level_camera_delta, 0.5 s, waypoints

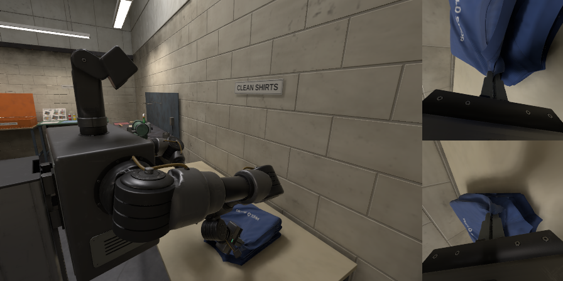R 138 628 698, 57 68 45, -54 73 -42, 3. L -1 628 874, 57 68 45, -54 73 -43, 4. Base. Camera 722, 0 24 97, 100 -2 0

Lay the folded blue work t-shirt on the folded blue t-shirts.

R499502498500500500499 L499502499500500500498
